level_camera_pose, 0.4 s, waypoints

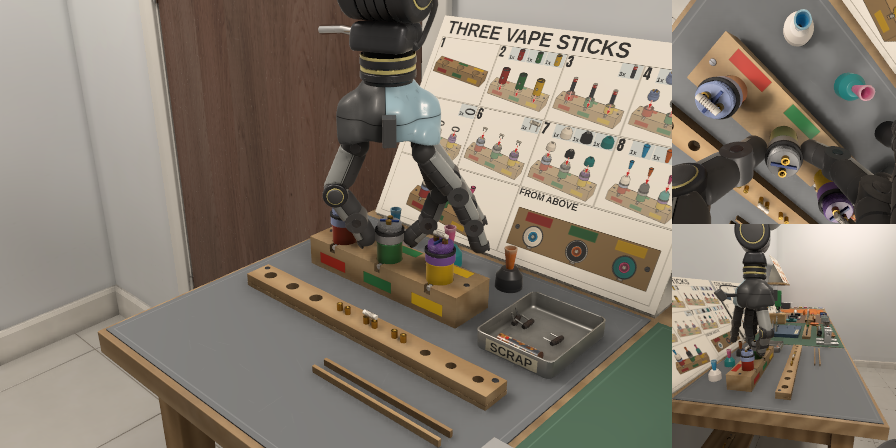R 50 372 797, 1 100 0, 100 -1 -5, 30, tips 0 -28 176, 30 105 172, 0 25 178, -30 100 174. Camera 448, -1 42 91, 100 3 0
R512593449501600500600499495030t500500500i500500500m500500500r500500500

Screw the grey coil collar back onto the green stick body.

R512593449500600501587499550036t500496500i500501500m500504500r500504498
